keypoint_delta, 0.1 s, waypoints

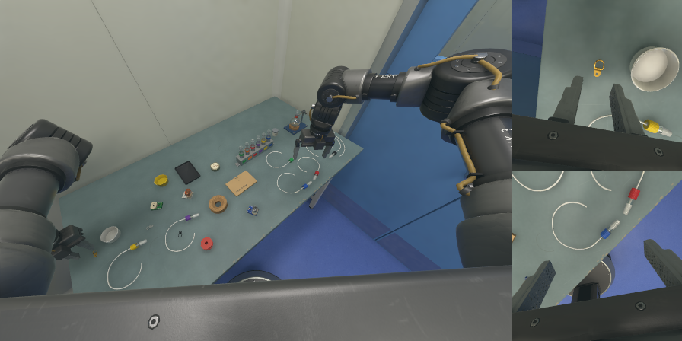R 221 517 468, 0 100 0, 100 0 5, 110. L -612 654 137, 0 100 0, 72 0 69, 34. Base. Camera 715, 0 80 60, 100 0 0

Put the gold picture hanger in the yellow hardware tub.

R500500501 L496538506499501501500501500 B500500499
